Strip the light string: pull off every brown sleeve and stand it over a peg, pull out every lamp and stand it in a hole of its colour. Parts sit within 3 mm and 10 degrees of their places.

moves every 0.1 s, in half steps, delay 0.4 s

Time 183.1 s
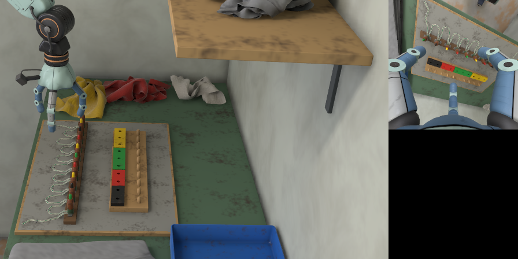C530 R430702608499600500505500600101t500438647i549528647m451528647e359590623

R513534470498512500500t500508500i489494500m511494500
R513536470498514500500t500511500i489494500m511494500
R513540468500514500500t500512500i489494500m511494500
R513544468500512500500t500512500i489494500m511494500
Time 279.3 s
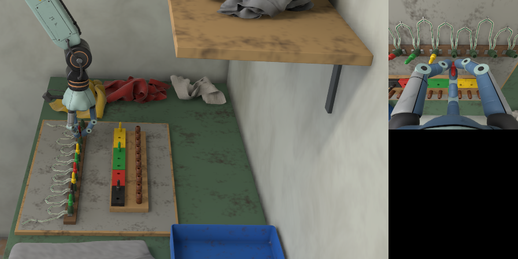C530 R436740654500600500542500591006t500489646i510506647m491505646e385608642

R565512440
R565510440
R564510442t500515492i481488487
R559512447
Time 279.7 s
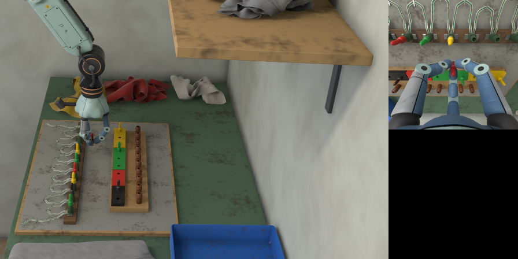C530 R448741644500600500542500591006t500489646i510506647m491505646e390612637

R548512457
R533510469
R521508481m517491488
hold
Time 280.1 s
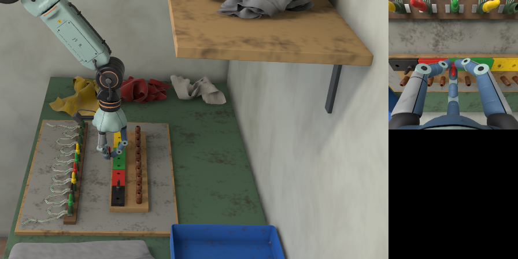C530 R462743631500600500542500591006t500489646i510506647m491505646e397620630

hold
hold
hold
R498510498t500513493i483489488m516491490
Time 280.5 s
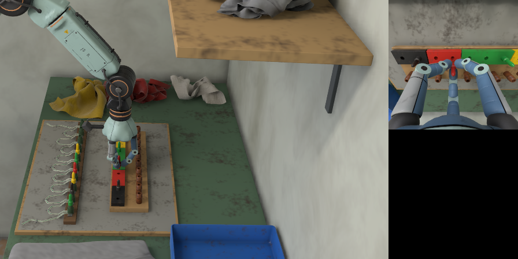C530 R468745625500600500542500591006t500489646i510505647m491506646e402627627

R496520497t500512494i485490490m514492492
R498524500t500510495i486491492m512493493
R500520500i487492492m511494493
R500514500t500509496i488492493m511494494
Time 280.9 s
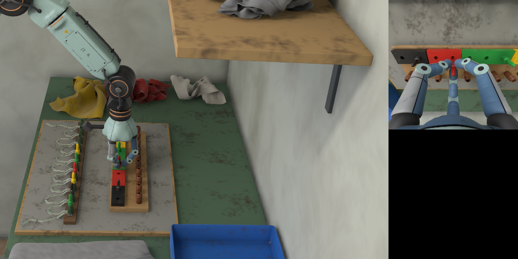C530 R468746625500600500542500591006t500489646i510505647m491506646e402627627

R500510500i489493493m510495494
Rt500508496
R500502500i489493494m509495495
hold
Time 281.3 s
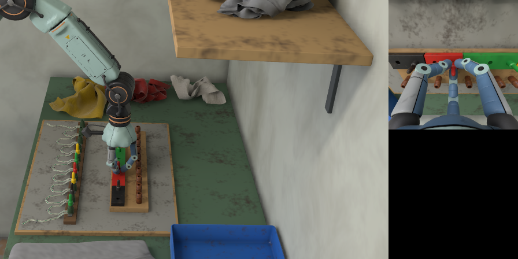C530 R468750625500600500542500591007t500489646i510506647m490506646e403629627

Ri490493494
hold
Rt500505498i493495496m506497497
Rt500501499i498499499m501499499
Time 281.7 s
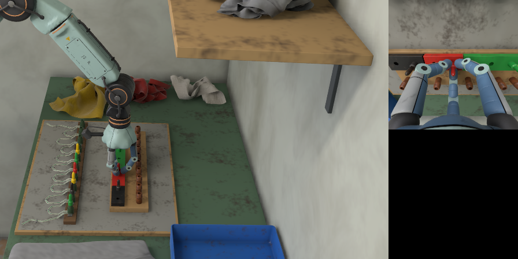C530 R468751625500600500542500591007t500489647i510506647m490506646e404630627

Rt500498500i501501500m499501500
Rt500497500i503502500m497502500
Rt500497500
hold
Rm500500499
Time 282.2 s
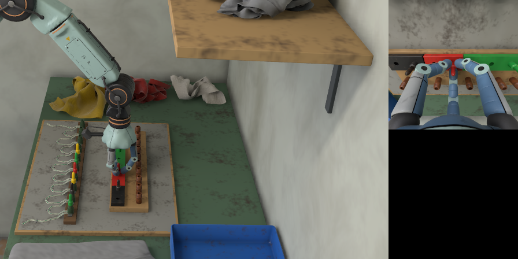C530 R468751625500600500542500591008t500488647i510506647m490506646e404630627

Rm501500500
R500494500t500498500i503502500m498501500
R500478500
R500464500t500498500
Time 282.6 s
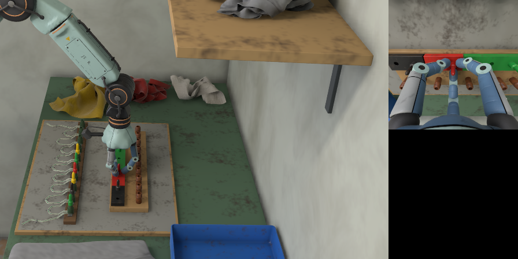C530 R468751625500600500542500591014t500485647i513507647m487508646e404630627

R500458500
R493460503
R480472511
R462486522
R442490535
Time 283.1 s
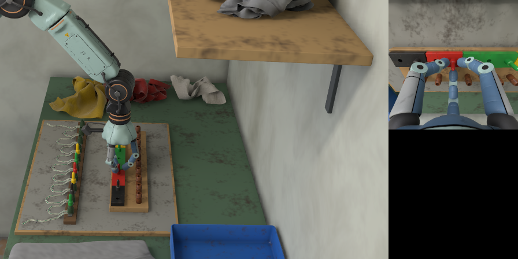C530 R468747625500600500542500591019t500483647i515509647m485509646e402627627

R426490543
R420490544
R422490544
R426490543
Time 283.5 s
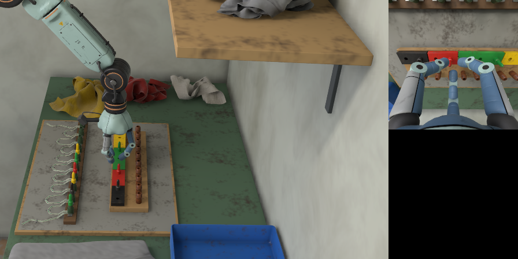C530 R464741627500600500542500591020t500482647i516509647m485509646e398621628

R435494536
R453502527
R471506518
R487506508
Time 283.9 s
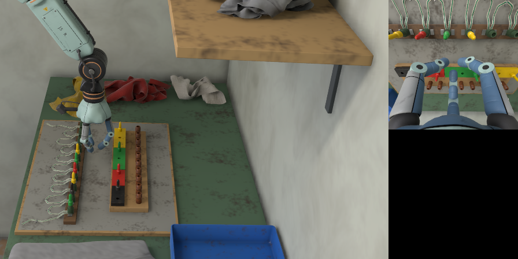C530 R447739637501600500542500591020t500482647i516509647m485509646e389611633

hold
hold
hold
R502512500
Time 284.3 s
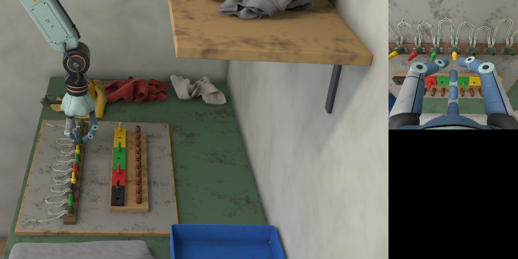C530 R436738643500600500542500591020t500482647i516509647m485509646e384606636

R502524500
R502536500
R500540500t500505500i495497500m503498501
R500534500
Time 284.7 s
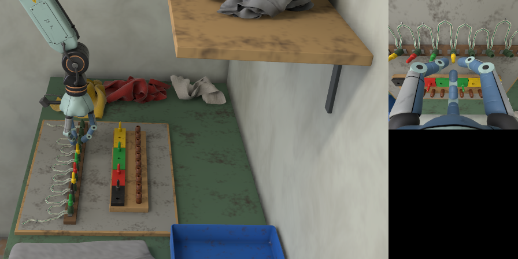C530 R436739643500600500542500591020t500482647i516509647m485509646e384606636

R500520500t500505500m504498500
R500510500t500505500i495497500m505497500
R500504500t500501500i495497500m505497500
Ri500500499
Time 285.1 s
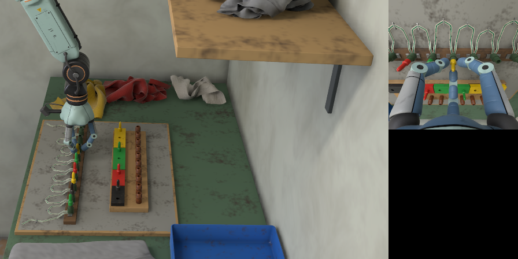C530 R436747643500600500542500591017t500484647i514508647m486508647e389610636

Rt500506497i493496496m506496496
Rt500515493i483490489m515491489
Rt500522487i475485481m524486481
R500496500t500517491i480488486m518489487
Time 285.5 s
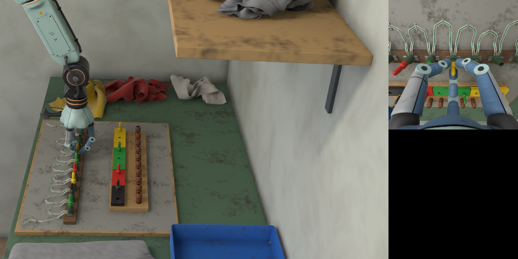C530 R436748643500600500542500591009t500487647i511506648m490506648e390612637

R500492500t500515491i481488487m517490488
R500482500t500516491i480488486m519489487
R500472500t500518490i478486484m521488485
R498464500t500516490i479487485m519489486
R502464502t500515492i482488487m517490488
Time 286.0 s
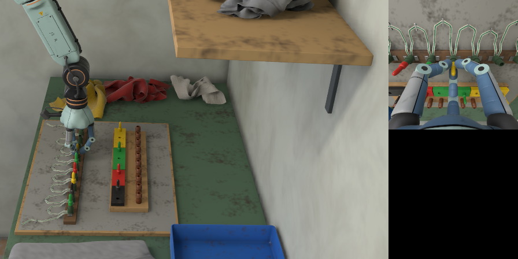C530 R436749643500600500542500591006t500489646i510506646m491505646e390612637

R516472517
R531484535
R548500556
R563510571
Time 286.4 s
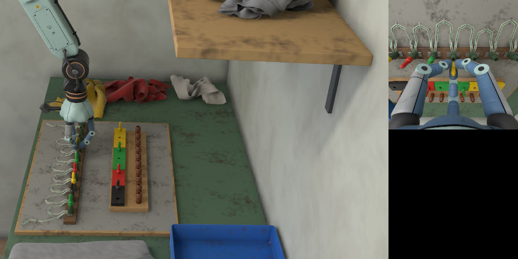C530 R436742643500600500542500591006t500489646i510506646m491506646e387609636

R569514576
R568514578
R565514573t500517490i479486485m520489486
R558514566t500519489i477485483m522487484
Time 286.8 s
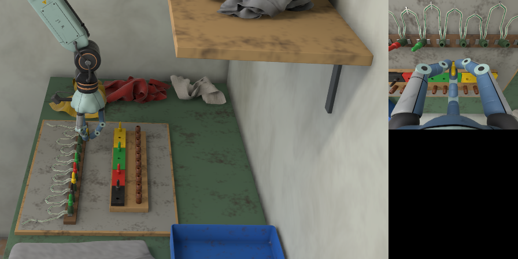C530 R444740652500600500542500591006t500489646i510506646m491506646e388610640

R545514550t500521487i475484480m524486481
R529514533t500518489i478485483m521487484
R514508514t500515492i482487488m517490489
R503504505
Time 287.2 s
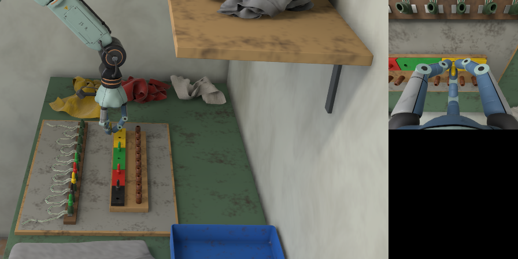C530 R458743669499600499542501591006t500489646i510506646m491506646e396621648

hold
Ri481487487
Rt500514493i483488489m516491490
R498508498t500512493i485489490m513492491
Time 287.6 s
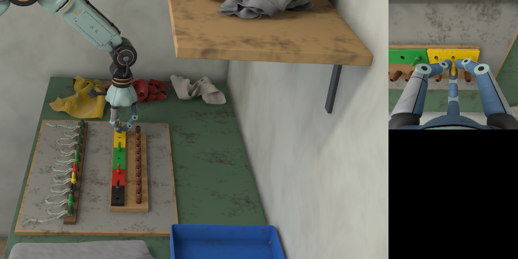C530 R464745675500600500542501591006t500489646i510506647m491505646e399629652

R496518497t500511494i487490491m512493492
R498522498t500510495i488491492m511494493
R500520500i488492493m510494494
R500516500t500509495i489492493
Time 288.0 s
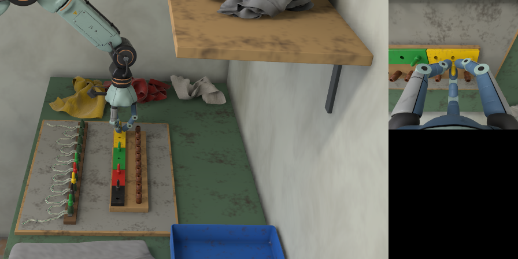C530 R464746675500600500542500591006t500489647i510506647m491505646e399629652

R500510500t500509496m509495495
R500504500i490492494
hold
hold
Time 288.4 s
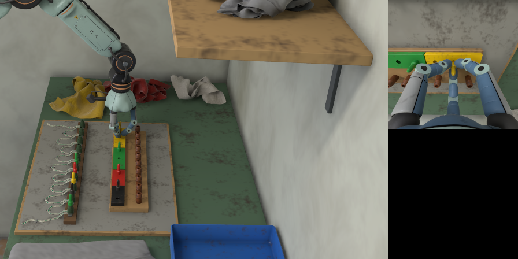C530 R463750674500600500542500591007t500489647i510506647m491506646e401631652

Rt500505498i495496497m504498498
Rt500500499i499500500m500499500
Rt500498500i502501500m498501500
Rt500496500i503502500m497502500
hold
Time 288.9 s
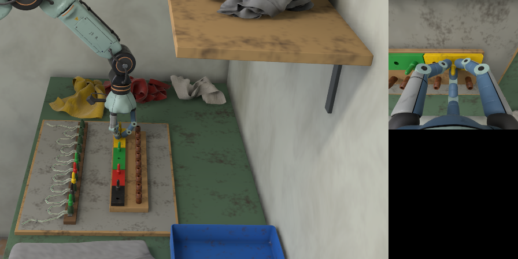C530 R463751674500600500542500591007t500488647i511506647m491506646e401632653

hold
hold
Rm499500500
R500490500t500498500i502501500m497501500
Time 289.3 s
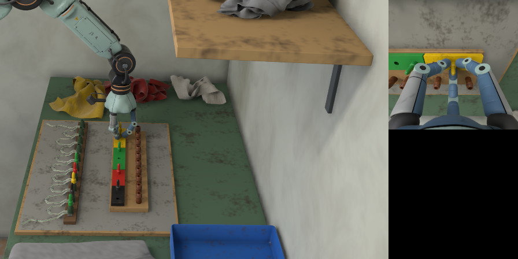C530 R463751674500600500542500591012t500486647i512507647m489506646e401632653

R500474500
R500460500
R500458500
R493464491
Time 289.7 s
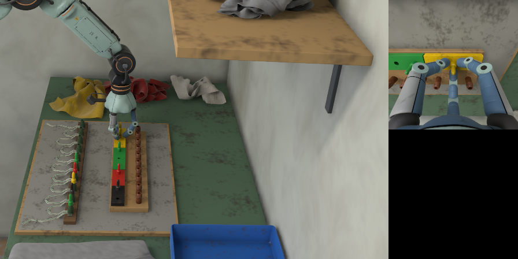C530 R463751674500600500542500591016t500484647i514508647m487508646e401632653

R484478473
R472488451
R459492428
R451492417
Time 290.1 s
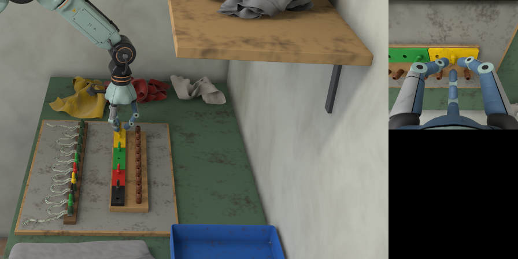C530 R463743674500600500542500591020t500482647i516509647m484509646e399627652

R447492414
R449494417
R449494415
R452494419
